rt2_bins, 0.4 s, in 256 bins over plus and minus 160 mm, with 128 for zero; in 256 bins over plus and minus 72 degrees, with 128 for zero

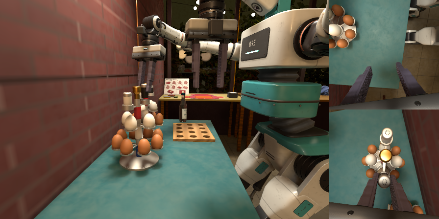R 566 21 279, 12 23 -97, 89 -46 0, 28. L 360 200 309, 0 0 -100, -99 -11 0, 60. Base. Camera 483 698 339, 1 -98 -21, -100 0 -1

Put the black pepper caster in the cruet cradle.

0 128 128 114 128 128 128 211 128 128 128 128 128 128 136 128 128 128
